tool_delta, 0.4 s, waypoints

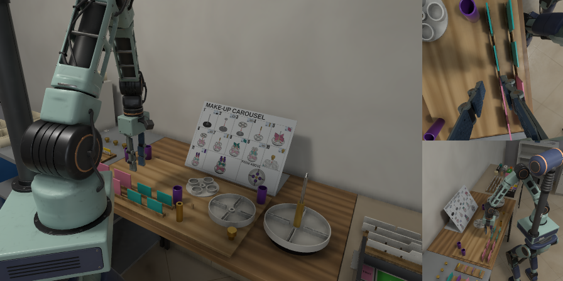R -238 509 930, 1 100 0, -44 0 -90, 35. Base. Camera 639, 2 40 91, 100 -5 0

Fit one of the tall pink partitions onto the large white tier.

R437508496500499508500
